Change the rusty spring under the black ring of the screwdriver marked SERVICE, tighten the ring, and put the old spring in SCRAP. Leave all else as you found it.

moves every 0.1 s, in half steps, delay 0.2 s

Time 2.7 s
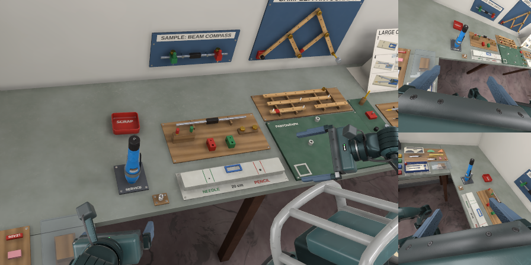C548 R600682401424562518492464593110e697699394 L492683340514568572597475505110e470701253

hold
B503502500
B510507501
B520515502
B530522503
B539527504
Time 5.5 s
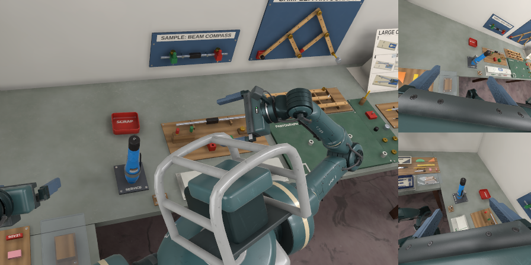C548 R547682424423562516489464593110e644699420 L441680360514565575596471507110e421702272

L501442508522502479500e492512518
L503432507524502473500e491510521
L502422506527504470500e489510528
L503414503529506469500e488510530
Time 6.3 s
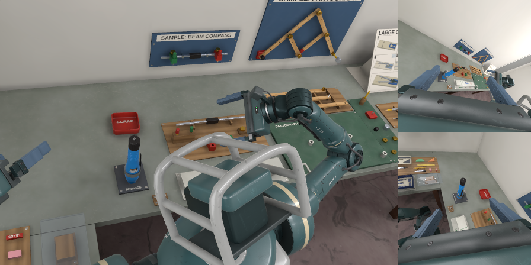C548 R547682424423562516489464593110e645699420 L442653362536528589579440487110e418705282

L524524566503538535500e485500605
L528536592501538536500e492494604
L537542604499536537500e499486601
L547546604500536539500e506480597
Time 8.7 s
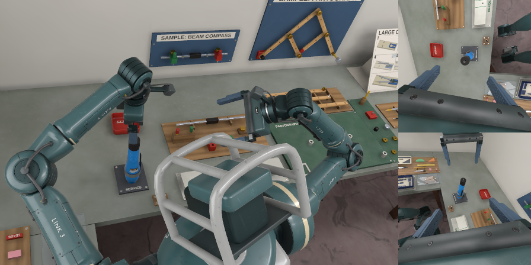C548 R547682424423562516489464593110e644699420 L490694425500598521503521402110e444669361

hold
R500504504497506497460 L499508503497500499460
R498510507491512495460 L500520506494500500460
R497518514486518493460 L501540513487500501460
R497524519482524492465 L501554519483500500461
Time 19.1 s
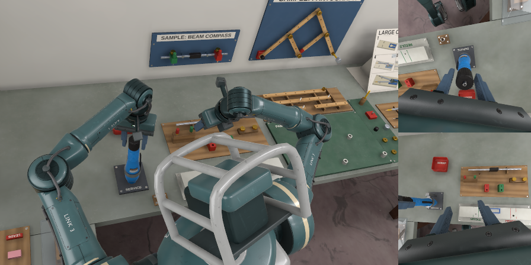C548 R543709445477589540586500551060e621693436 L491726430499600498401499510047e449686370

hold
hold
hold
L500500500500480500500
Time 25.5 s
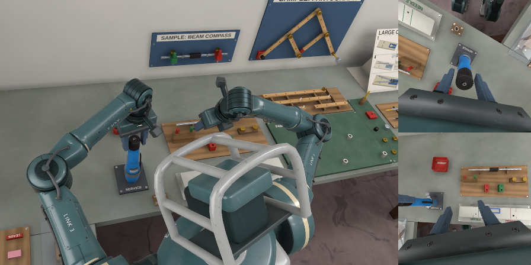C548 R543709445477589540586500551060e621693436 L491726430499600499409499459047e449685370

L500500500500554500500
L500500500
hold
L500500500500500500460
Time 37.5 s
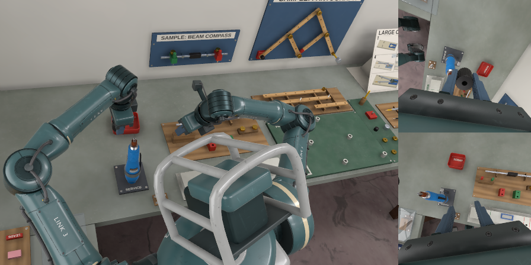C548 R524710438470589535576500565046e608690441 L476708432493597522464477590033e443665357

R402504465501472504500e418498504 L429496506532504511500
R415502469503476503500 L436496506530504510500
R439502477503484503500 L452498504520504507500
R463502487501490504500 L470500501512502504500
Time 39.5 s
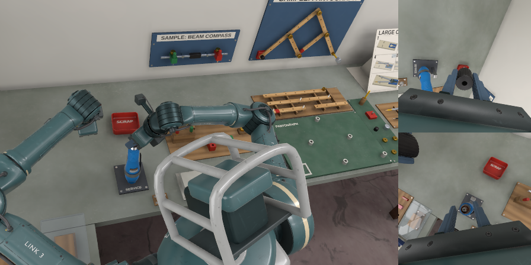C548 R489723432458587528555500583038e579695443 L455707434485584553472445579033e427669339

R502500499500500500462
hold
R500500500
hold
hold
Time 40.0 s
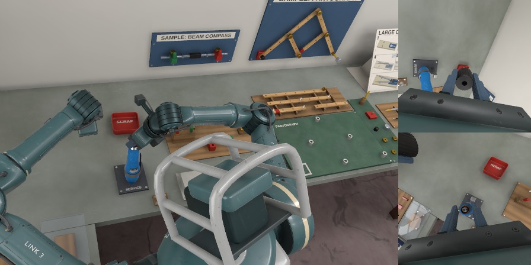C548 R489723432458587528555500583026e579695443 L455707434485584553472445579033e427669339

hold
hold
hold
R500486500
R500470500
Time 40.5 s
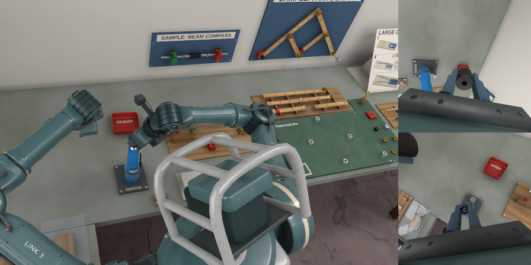C548 R489723432458587528555500583015e579695443 L455707434485584553472445579033e427669339

R500452500
R502442499
R506458500500494500500
R511488500499488498500
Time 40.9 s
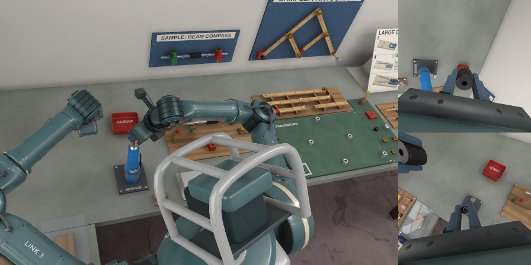C548 R489715432458586528555500583015e578692443 L455707434485584553472445579033e427669339

R520524503499482496500
R527554502499476496500
R533578502499468496500
R539590502499464496500
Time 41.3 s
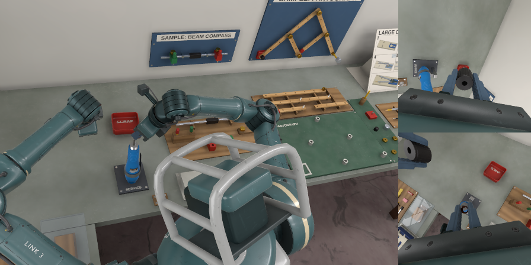C548 R492715433457587523546500589015e581691443 L455707434485584553472445579033e427669339

R542606503498462494500
R540594504497460499500
R541592501498460501500
R541592501498462501500
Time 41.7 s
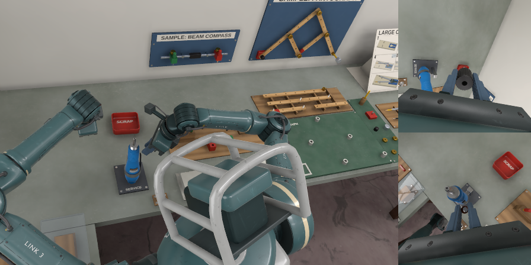C548 R500734433454588510521500598015e594703443 L455707434485584553472445579033e427669339

R539592502499462503500e559532481
R539590502500462504500
R535580501500468504500
R526568500500474504500
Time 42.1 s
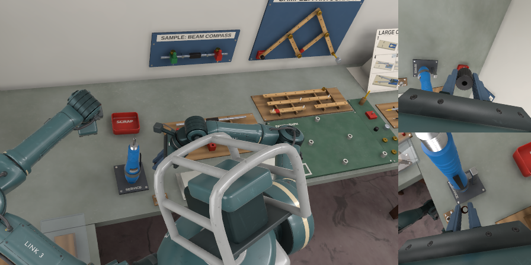C548 R509754433452588496492501600015e608712440 L455707434485584553472445579033e427669339

R515554500500484504500
R506544500501494502500
R503534501
R500528500
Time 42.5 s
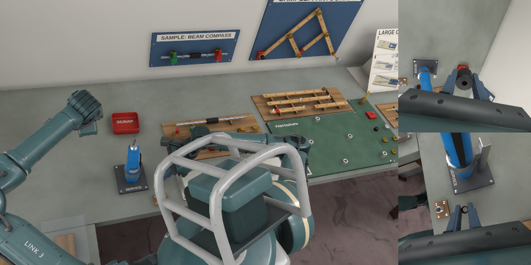C548 R514768434451586488476500597015e615718436 L455707434485584553472445579033e427669339

R500516500
hold
hold
R500500500500498500516
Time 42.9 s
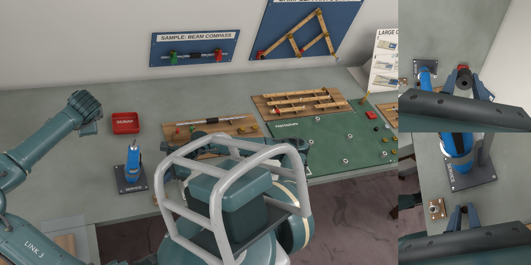C548 R514773434451586488476500597015e616720435 L455707434485584553472445579033e427669339

hold
hold
hold
R500498500
R505488502
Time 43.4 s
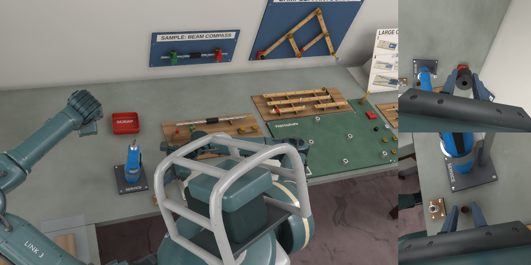C548 R514773434451586488475500597031e615720435 L455707434485584553472445579033e427669339

R512476504
R522462502
R529452497500500500510
R525458482
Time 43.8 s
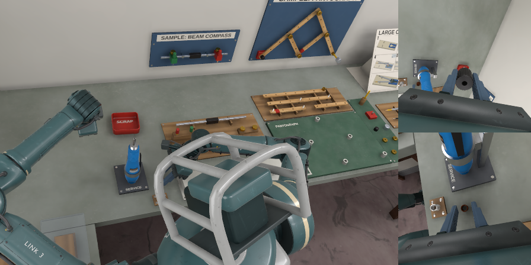C548 R515771434451586488475500597031e617719435 L455707434485584553472445579033e427669339

R514472460
R506484439500502500500
R503490430
R501496442
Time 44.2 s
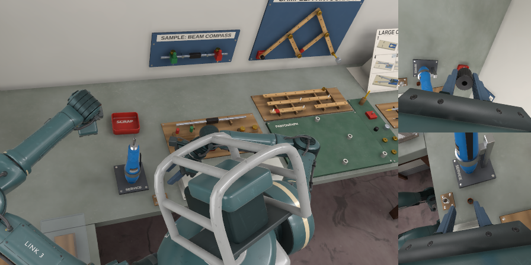C548 R520762430451586488476500597041e622715434 L455707434485584553472445579033e427669339

R500498461e495496504
R502500482
hold
R500500500
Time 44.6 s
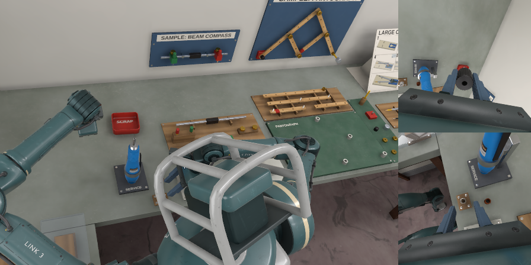C548 R520761418451586488476500597041e622715434 L455707434485584553472445579033e427669339

hold
R497502499500500500496
R493512498
R486526497
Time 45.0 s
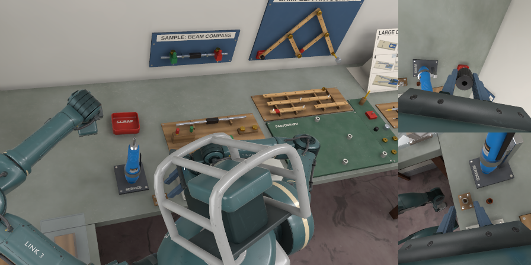C548 R520761417451586488476500597041e622715434 L455707434485584553472445579033e427669339

R480536497
R477542496
R479536495
R483528496
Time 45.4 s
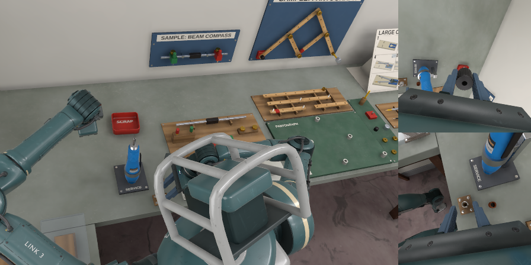C548 R517767416451586488476500597037e619717435 L455707434485584553472445579033e427669339

R490514497
hold
R500500500
R500500500500500500462
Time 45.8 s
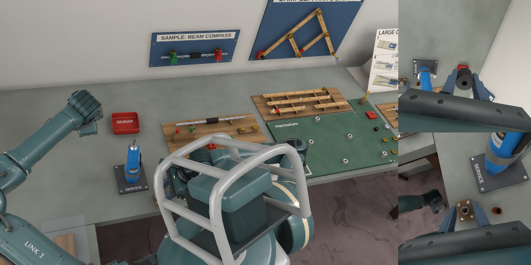C548 R514772416451586488476500597037e615721435 L455707434485584553472445579033e427669339

hold
hold
hold
hold
hold
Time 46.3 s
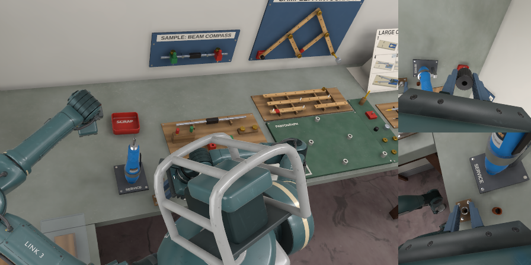C548 R514772416451586488476500597017e615721435 L455707434485584553472445579033e427669339

hold
hold
R502486499
R501470502
R499450503500502500500
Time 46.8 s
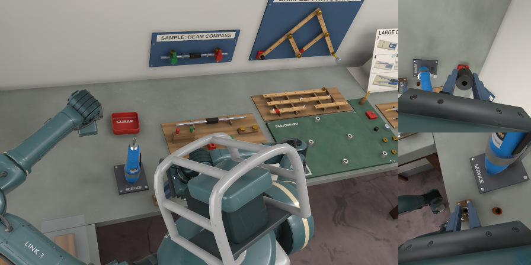C548 R514772416451586488476500597015e615721435 L455707434485584553472445579033e427669339

R498434505499504498500
R493418516501510497500
R487408522500516496500
R481402529500524496500e467452520
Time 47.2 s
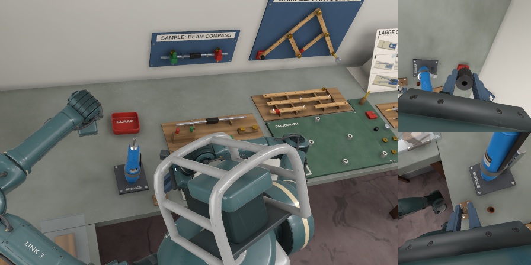C548 R514760417451587489479500598015e614717437 L455707434485584553472445579033e427669339

R476398533500528496500
R470398533501532497500
R468402532501534497500
R463408532501536497500
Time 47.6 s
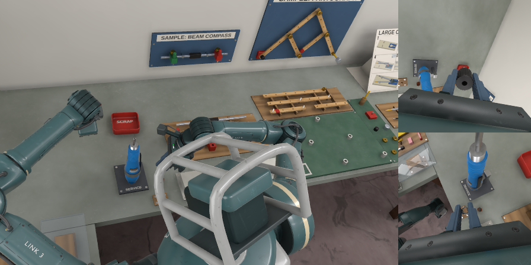C548 R510738423453588498497500600015e608708441 L455707434485584553472445579033e427669339

R460418529500538500500
R457434521501540502500
R453448518503540503500
R452464515503538503500
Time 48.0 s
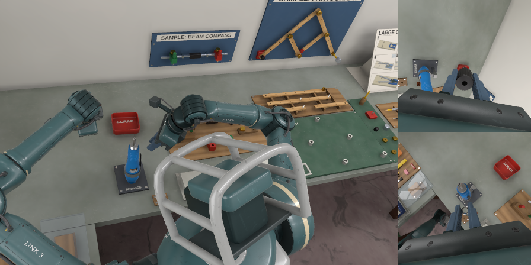C548 R501719429455588511524500597015e595697443 L455707434485584553472445579033e427669339

R452478510502536506500
R462488507502528506500
R473496502501520504500
R487500501501510502500
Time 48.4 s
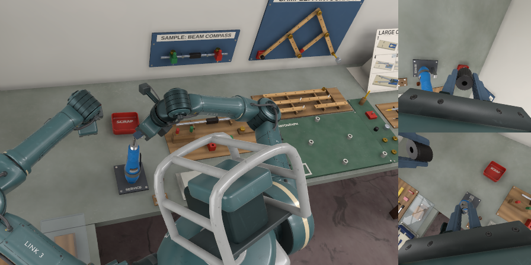C548 R491712432457587525550500587015e582690443 L455707434485584553472445579033e427669339

hold
hold
hold
hold
R498508501
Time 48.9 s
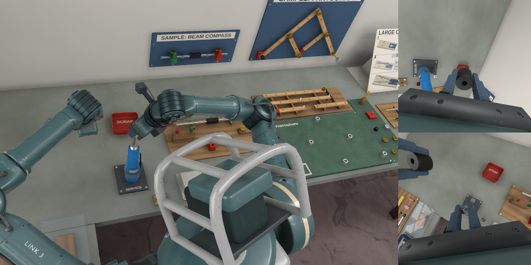C548 R489712432458586528555500583015e578689442 L455707434485584553472445579033e427669339

R498516501
R498524501
R499530503
R500532500
R500532500
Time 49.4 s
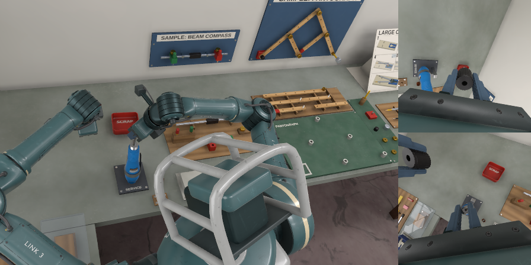C548 R489715433458586528555500583015e578691443 L455707434485584553472445579033e427669339

R500526500
R500520500
hold
R500504500
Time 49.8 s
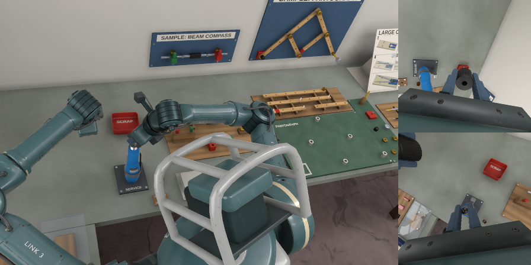C548 R488721433458586528555500583015e579694443 L455707434485584553472445579033e427669339

hold
hold
R500500500500500500520
hold
hold
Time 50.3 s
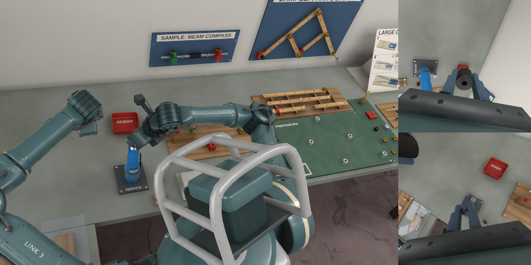C548 R488723433458586528555500583015e579695443 L455707434485584553472445579033e427669339

hold
R502498499
R506488498e506484500
R512474493e506482500
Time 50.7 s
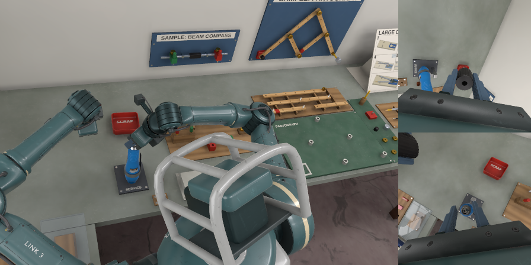C548 R488723433458586528555500583035e579695443 L455707434485584553472445579033e427669339

R523460487e508478499
R530456484500496500500
R532478489499490498500
R531512496499482496500 L502502499
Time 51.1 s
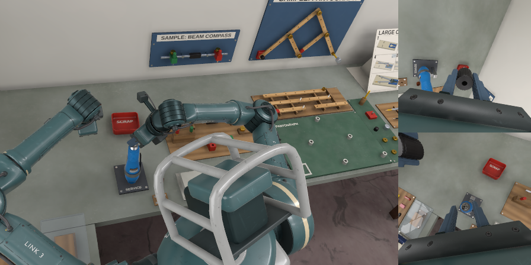C548 R491718431458586528555500583035e581692443 L455707434485584553472445579033e427669339

R533546502498474494500 L511502500495500498500
R537570507498466494500 L521504498490498497500
R540582510499462496500 L542506496481496495500
R543584511497460499510 L559508496473496491500
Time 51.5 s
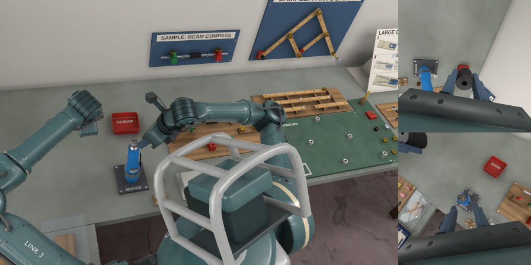C548 R498719430457588522544499590035e588694443 L455707434486584552471446579033e427669339

R543584511497460499500 L571510495468496489500
R542584509498462501500 L575512494466494490500
R542584509499462503500 L576510491466494490500
R542582509499460503500 L576510491466496490500
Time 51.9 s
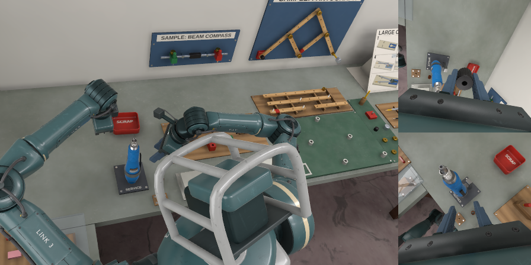C548 R507737432454589508517500599045e604705442 L467709433490593535467463587033e434666349

R539578511500462504500 L572510493468496491500
R535570508500466504500 L567508495471494492500
R526552507500476504500 L550504495478496494500
R517532504501484504500 L531502496488498496500
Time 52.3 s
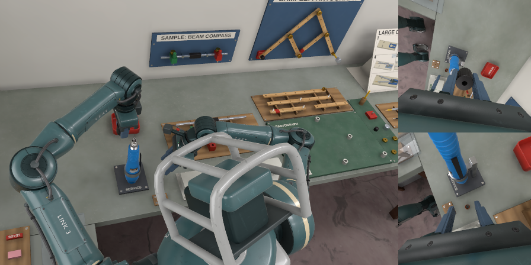C548 R516754434452587494488501599045e617712437 L483711431496599510462489592033e447666361

R507514502 L512502497495500498500
hold
hold
hold
